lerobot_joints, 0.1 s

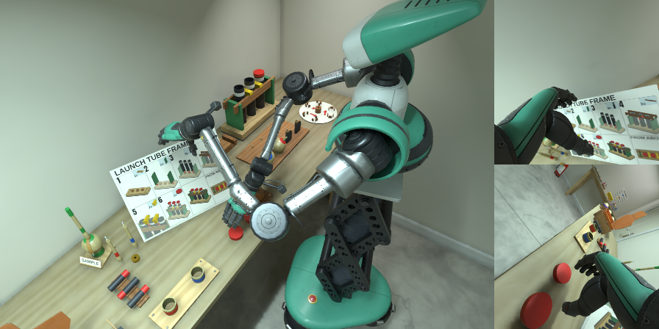R joints 72 -5 -113 76 -137 32 -159, 386 225 69, 31 -4 -95, 13 99 0, 70, tips 15 4 124, 21 90 126, 4 89 126, -13 90 122, -28 92 108. L joints 52 47 -37 101 52 -68 27, 582 197 352, 19 -15 -97, -96 19 -21, 93, tips 15 7 124, 21 -100 125, 4 -101 125, -12 -101 122, -28 -101 104. Torso joints 434. Base. Camera 34 875 1057, 30 -65 -70, -93 -36 -6
{"right_j1.pos": 72.4, "right_j2.pos": -5.1, "right_j3.pos": -113.1, "right_j4.pos": 75.5, "right_j5.pos": -136.7, "right_j6.pos": 32.4, "right_j7.pos": -158.5, "right_grip.pos": 73, "right_thumb_x.pos": 14.9, "right_thumb_y.pos": 4.0, "right_thumb_z.pos": 124.5, "right_index_x.pos": 21.4, "right_index_y.pos": 89.5, "right_index_z.pos": 125.8, "right_middle_x.pos": 4.4, "right_middle_y.pos": 89.3, "right_middle_z.pos": 125.6, "right_ring_x.pos": -12.5, "right_ring_y.pos": 89.6, "right_ring_z.pos": 121.7, "right_little_x.pos": -27.5, "right_little_y.pos": 91.6, "right_little_z.pos": 108.4, "left_j1.pos": 51.9, "left_j2.pos": 46.6, "left_j3.pos": -36.9, "left_j4.pos": 101.2, "left_j5.pos": 51.7, "left_j6.pos": -68.3, "left_j7.pos": 26.7, "left_grip.pos": 97, "left_thumb_x.pos": 14.8, "left_thumb_y.pos": 7.1, "left_thumb_z.pos": 124.3, "left_index_x.pos": 21.2, "left_index_y.pos": -100.3, "left_index_z.pos": 125.2, "left_middle_x.pos": 3.8, "left_middle_y.pos": -100.9, "left_middle_z.pos": 125.4, "left_ring_x.pos": -12.4, "left_ring_y.pos": -101.3, "left_ring_z.pos": 121.6, "left_little_x.pos": -27.6, "left_little_y.pos": -100.6, "left_little_z.pos": 104.3, "t1.pos": 433.8, "forward.pos": 0.0, "left.pos": 0.0, "turn_left.pos": 0.0}

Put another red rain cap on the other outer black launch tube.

{"right_j1.pos": 70.7, "right_j2.pos": -11.7, "right_j3.pos": -116.0, "right_j4.pos": 64.1, "right_j5.pos": -124.3, "right_j6.pos": 25.4, "right_j7.pos": -172.6, "right_grip.pos": 73, "right_thumb_x.pos": 14.9, "right_thumb_y.pos": 3.9, "right_thumb_z.pos": 124.5, "right_index_x.pos": 21.4, "right_index_y.pos": 89.7, "right_index_z.pos": 125.8, "right_middle_x.pos": 4.4, "right_middle_y.pos": 89.5, "right_middle_z.pos": 125.6, "right_ring_x.pos": -12.5, "right_ring_y.pos": 89.7, "right_ring_z.pos": 121.7, "right_little_x.pos": -27.4, "right_little_y.pos": 91.1, "right_little_z.pos": 108.2, "left_j1.pos": 51.8, "left_j2.pos": 46.7, "left_j3.pos": -36.9, "left_j4.pos": 101.2, "left_j5.pos": 51.8, "left_j6.pos": -68.2, "left_j7.pos": 26.7, "left_grip.pos": 97, "left_thumb_x.pos": 14.8, "left_thumb_y.pos": 7.0, "left_thumb_z.pos": 124.3, "left_index_x.pos": 21.2, "left_index_y.pos": -101.1, "left_index_z.pos": 125.1, "left_middle_x.pos": 3.9, "left_middle_y.pos": -101.4, "left_middle_z.pos": 125.4, "left_ring_x.pos": -12.4, "left_ring_y.pos": -101.5, "left_ring_z.pos": 121.6, "left_little_x.pos": -27.5, "left_little_y.pos": -100.8, "left_little_z.pos": 104.5, "t1.pos": 434.2, "forward.pos": 0.0, "left.pos": 0.1, "turn_left.pos": 0.0}
